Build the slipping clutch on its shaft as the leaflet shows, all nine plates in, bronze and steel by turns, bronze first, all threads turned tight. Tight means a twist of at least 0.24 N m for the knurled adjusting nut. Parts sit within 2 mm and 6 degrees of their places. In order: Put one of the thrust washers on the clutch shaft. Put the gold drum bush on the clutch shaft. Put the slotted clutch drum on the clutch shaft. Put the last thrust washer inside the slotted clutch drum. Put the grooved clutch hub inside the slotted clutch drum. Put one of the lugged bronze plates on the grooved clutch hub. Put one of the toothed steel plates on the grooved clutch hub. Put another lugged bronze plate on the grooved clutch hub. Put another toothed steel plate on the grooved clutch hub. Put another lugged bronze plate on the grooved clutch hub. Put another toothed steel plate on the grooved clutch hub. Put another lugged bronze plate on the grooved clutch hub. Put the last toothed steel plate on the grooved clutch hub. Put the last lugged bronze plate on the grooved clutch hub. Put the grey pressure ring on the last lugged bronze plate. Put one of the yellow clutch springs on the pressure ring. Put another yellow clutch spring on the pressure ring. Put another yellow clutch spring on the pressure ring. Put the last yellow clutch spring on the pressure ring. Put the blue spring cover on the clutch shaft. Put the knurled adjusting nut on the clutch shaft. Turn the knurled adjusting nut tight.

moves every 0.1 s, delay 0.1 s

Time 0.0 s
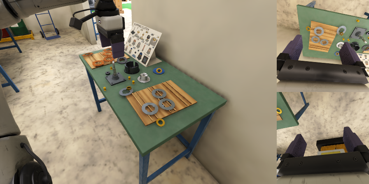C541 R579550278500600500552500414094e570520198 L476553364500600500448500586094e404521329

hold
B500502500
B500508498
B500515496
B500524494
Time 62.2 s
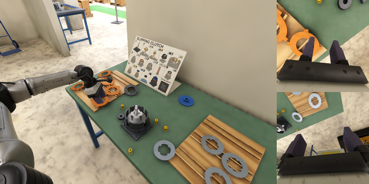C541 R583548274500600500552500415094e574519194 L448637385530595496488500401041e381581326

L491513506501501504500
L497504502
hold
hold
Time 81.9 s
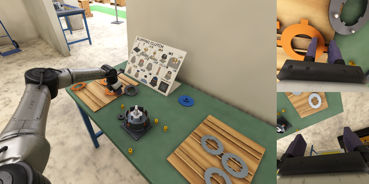C541 R583549274500600500552500415094e574519194 L468649417518597519573500432029e413579347

L501480499
L505470493
L510463484
L516461474
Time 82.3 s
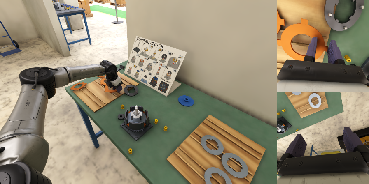C541 R583548274500600500552500415094e574519194 L471638414518596519573500432029e409578345

L520464466
L524469461500501500500
L525473458
L527476456499501500500
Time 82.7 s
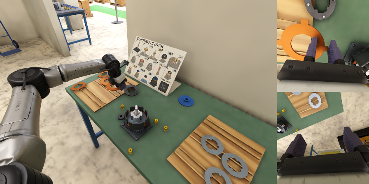C541 R583549274500600500552500415094e574519194 L478626401518596520573500432029e405577343

L528478455
L528480454
L528482454
L529484453500501500500
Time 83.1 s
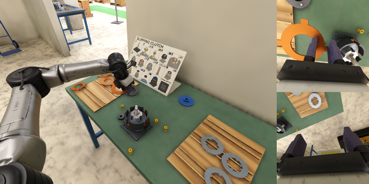C541 R583548274500600500552500415094e574519194 L490617382518596519573500431029e405576344

L529485453
L529487452499501501500
Re500500501 L529490452e523491509
L527494456499501500500e524491509
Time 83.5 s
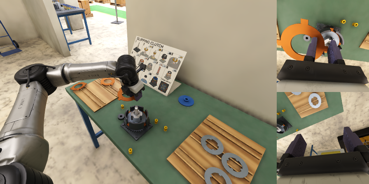C541 R583549274500600500552500415094e574519194 L503611360518597519572500431029e414574347

L523496462500501500500e522490507
L516504473e518496506
L510510483500501500500e512498503
L504520492e504504502
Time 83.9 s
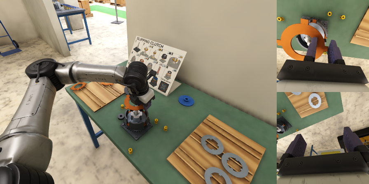C541 R583548274500600500552500415094e574519194 L510612349518597519571500430029e421571350

L501527497e501505500
L500530500
L500526500
L500515500
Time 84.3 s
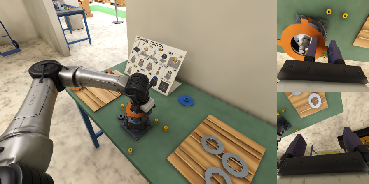C541 R583548274500600500552500414094e574519194 L510622348518597518571500430029e421573350

L500505500
hold
hold
L500502500498500498500
L501505500496499496500
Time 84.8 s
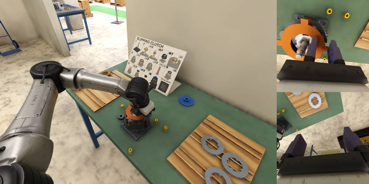C541 R583548274500600500552500415094e574519194 L510624348518597518571500430029e421574350

L500506500497499496500
L500505500
hold
L500501500500501500510
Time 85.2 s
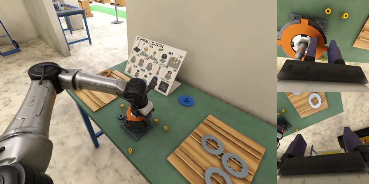C541 R583548274500600500552500415094e574519194 L511627348523596515571494430029e419575349

L499500501500500500508
hold
L500500500500500501500
hold
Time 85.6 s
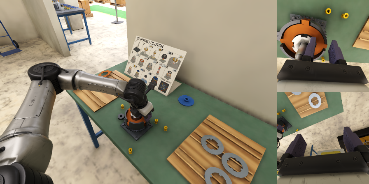C541 R583548274500600500552500415094e574519194 L510627348523596515571494430039e419575349

L501497499
L501494499
L501489499
L500485500
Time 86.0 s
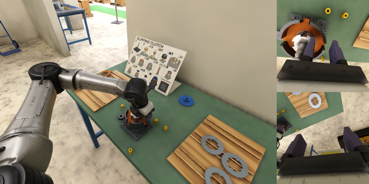C541 R583548274500600500552500415094e574519194 L511625348522596515571494430037e420574349

L500477500
L500473500500500500497
L503477499500499500500
L507485498501497499500
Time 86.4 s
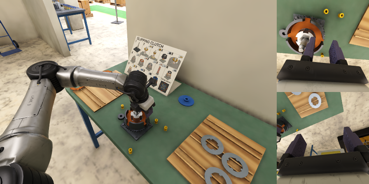C541 R583548274500600500552500415094e574519194 L511617347522596515571494430037e419573349

L517496496502494499500
L527505494502491499500
L537511491503490499500
L544513489503491499500
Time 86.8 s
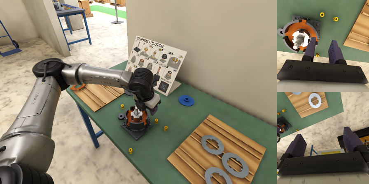C541 R581546278500600500551500414094e571517199 L515613351522596518576495435034e425569357

L548515488503491499500e556494505
L548516488503490499500
L548516488503490499500
L548516487503491499500
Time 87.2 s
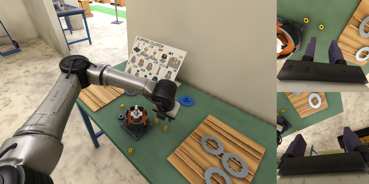C541 R583548274500600500552500415094e574519194 L539622341520594526586497449034e455570353

L548516487503491499500
L548517487503491500500
L547518488503490500500
L547519488503490499500
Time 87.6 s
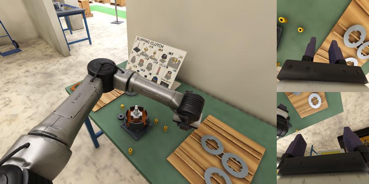C541 R583548274500600500552500415094e574519194 L556628336516593532591498459034e473572350

L544520489503491499500e550509478
L539521490503491500500e546508477
L529520493503491500500e534509480
L519518495503491500500e525511484
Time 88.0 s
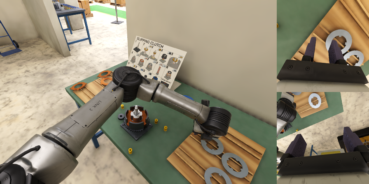C541 R583548274500600500552500415094e574519194 L575636332512592538596499472034e494576341

L509511498502494500500
L503505500501498500500
L500500501
hold
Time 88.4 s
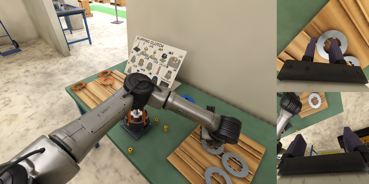C541 R583548274500600500552500414094e574519195 L580640330508591541598500480034e501578337

hold
hold
L499506501
L499513502
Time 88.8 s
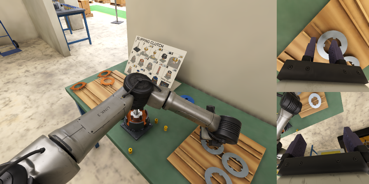C541 R583548274500600500552500415094e574519194 L580641331508591541598500480034e501579337

L499518502
L500518500
L500512500
hold
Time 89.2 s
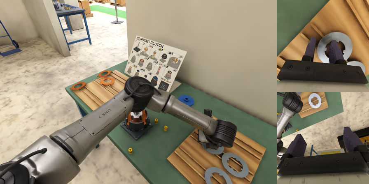C541 R583548274500600500552500415094e574519194 L580648331508591541598500480034e501582336

hold
L500500500500499500479
hold
hold
hold
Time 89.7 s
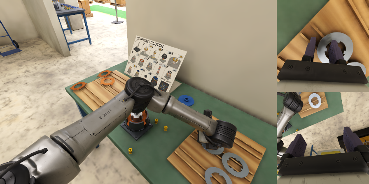C541 R583548274500600500552500415094e574519194 L580648331508591541598500481034e502583336

hold
hold
hold
hold
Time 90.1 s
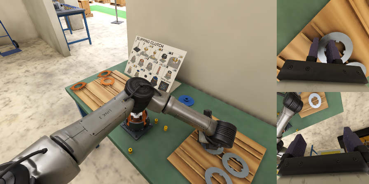C541 R583548274500600500552500415094e574519194 L580648331508591541598500481023e502583336

L500495500500501500500
L500486500
L499473501500503499500
L497461502500505499500
L492454504500507500500
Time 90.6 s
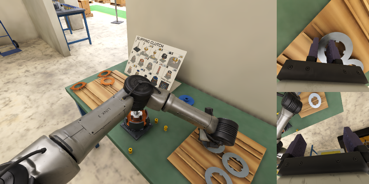C541 R581546278500600500551500414094e571517199 L577641335509591541598500478023e498578342

L485451506500507500500
L478453509500507500500e471472515
L471455512500507500500
L465460515500507500500
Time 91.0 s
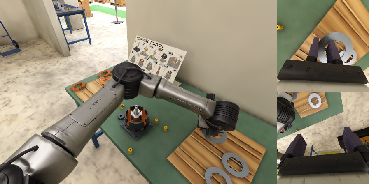C541 R583548274500600500552500415094e574519194 L574623333513591540595500469023e491569342

L460466516500507500500
L456470517500507501500
L454475518500507501500
L452479519500507500500
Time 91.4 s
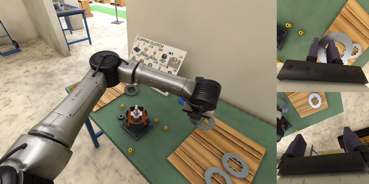C541 R583548274500600500552500415094e574519194 L555607340518591539591500458023e467562350

L450484519500507500500
L449487520500507500500e440502505
L449491520499507500500e440505501
L449494520499507500500e440508497
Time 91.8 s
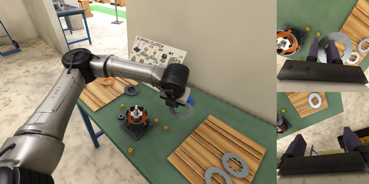C541 R583548274500600500552500415094e574519194 L535601348522590537586500448023e442563353

L449498520500507501500
L449502520500507500500
L449506519500507500500
L452512518500507500500
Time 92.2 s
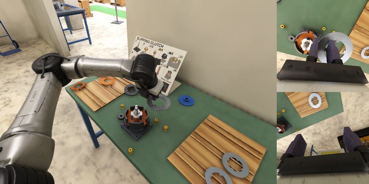C541 R583548274500600500552500415094e574519194 L513600356526591534580500440023e418570349

L458517516500507500500
L469521512500507500500
L482521507500506500500
L493524503500504500500
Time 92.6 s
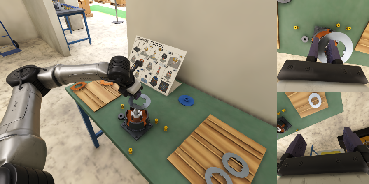C541 R580546278500600500551500414094e571517199 L496606367529591531573500431023e401574348

L498527501500502500500
L500530500
L500529500
L500521500
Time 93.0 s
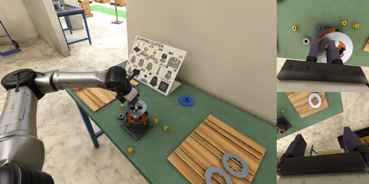C541 R583548274500600500552500415094e574519194 L496619362530591530571500430023e401578342

hold
L500501500
hold
hold
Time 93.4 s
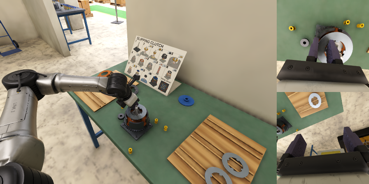C541 R583548274500600500552500415094e574519195 L496623363530591530571500430023e401578342

L501503499501500501500
L501507498502501502500
L501508498
L501506500501500500500
hold
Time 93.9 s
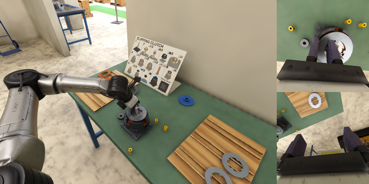C541 R583548274500600500552500415094e574519194 L497625362528591532571503429023e402578342

L501501501
L500500500
L498500499
L499500500
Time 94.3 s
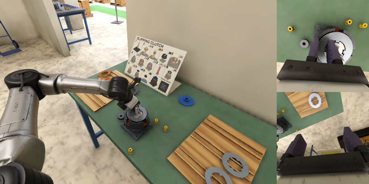C541 R583548274500600500552500415094e574519194 L497626362528590532571503430023e403578342

L500500501
L500500502
L499501501500500501510
L499501500500500500506
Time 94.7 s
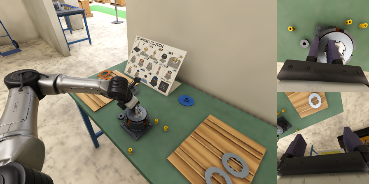C541 R583548274500600500552500415094e574519194 L496626362528590532571503430023e402578342

hold
hold
L501500499
L501498499
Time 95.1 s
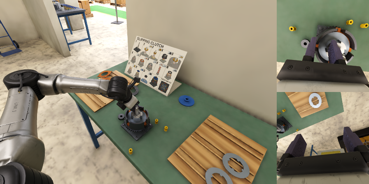C541 R583548274500600500552500415094e574519194 L496626363528590532571503430031e402578342

L499495500
L498490502
L499484501
L500477500
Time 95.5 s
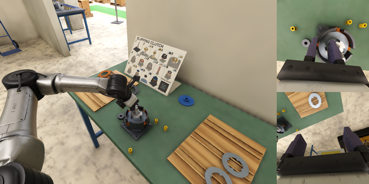C541 R583548274500600500552500415094e574519194 L496623363528590532571503430029e401578342

L500472500500500500511
L498475502500498500500
L495482504500496500500
L486493510500493499500
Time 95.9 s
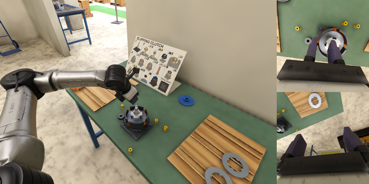C541 R583548274500600500552500415094e574519194 L495613364528590533573503431034e401577341

L476501516500490498500
L466507522500489497500
L460508526501489497500e472511479
L456509529501488498500e471512478
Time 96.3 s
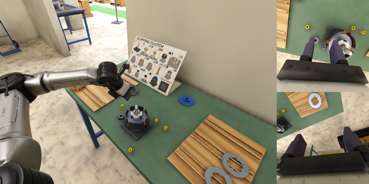C541 R583548274500600500552500415094e574519194 L482614372525589537582500443040e391580335

L456510529501488498500e475511479
L455511529501488498500e477510479
L454509529501488498500e478509479
L455509529501488497500e482508481
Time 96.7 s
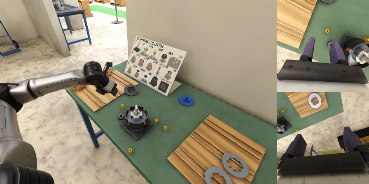C541 R583548274500600500552500415094e574519194 L466618382522588542590498456040e384583328

L455510530501488498500e484505483
L455510530502488498500e487505485
L455510529502489498500e489505487
L455510529501489498500e492505490
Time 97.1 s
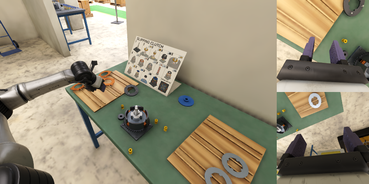C541 R583549274500600500552500415094e574519194 L444623396517587547596495474040e376587320

L455510529501488498500e494505492
L455510530502488498500e496504494
L455511529502488498500e497504495
L455512529502488498500e500504499
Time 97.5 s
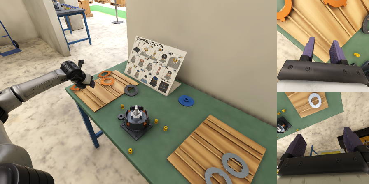C541 R583548274500600500552500415094e574519194 L428627407512585550599493488040e374588318

L455512529502488499500e501503500
L456512529502488499500e504503504
L456512529502488499500
L456512529503488498500
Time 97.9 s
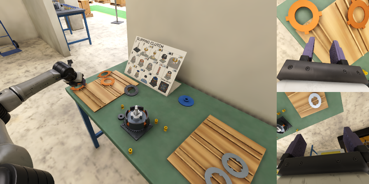C541 R583549274500600500552500415094e574519194 L406633420504584554599490507040e376590319

L456514528503488498500
L459515527503488499500e513502514
L464515524502489499500e515501515
L472515519502489499500e514500513
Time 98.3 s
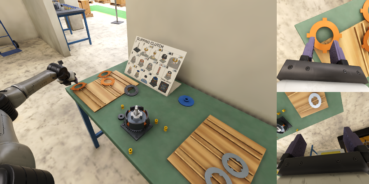C541 R583549274500600500552500415094e574519194 L391638430498582557597488521040e379590323

L480514513502489499500e512500512
L491508507502493500500
L498503503
hold
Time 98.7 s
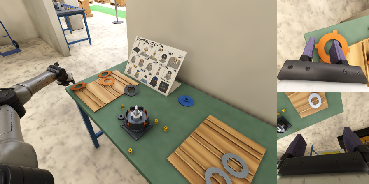C541 R583548274500600500552500415094e574519194 L384643435492581558593486533040e384590328

hold
L500506501500499500500
L499513502499499500500
L499516501
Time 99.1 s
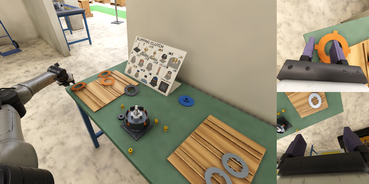C541 R583549274500600500552500415094e574519194 L383645435491581558593486533040e384590328

L500514500
L500511500
L500508500
L500504500
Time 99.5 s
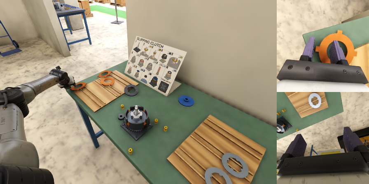C541 R583549274500600500552500415094e574519194 L383650435491581558593486533040e386590330

L500502500
hold
L500500500500500500478
hold
hold
